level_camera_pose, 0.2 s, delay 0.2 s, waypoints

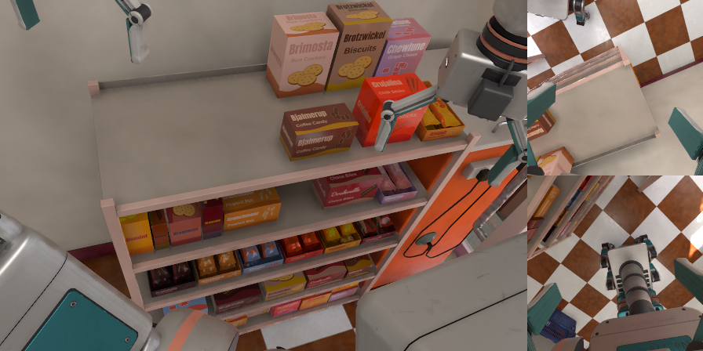R 281 404 379, 0 100 0, 95 0 -32, 144. L -194 322 467, 0 100 0, -95 0 32, 144. Camera 998, 8 77 64, 99 -11 0
R570601345500600500595500468144 L452581367500600500405500532144

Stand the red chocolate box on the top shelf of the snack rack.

R570601345500600500595500469144 L451583366500600500405500532104
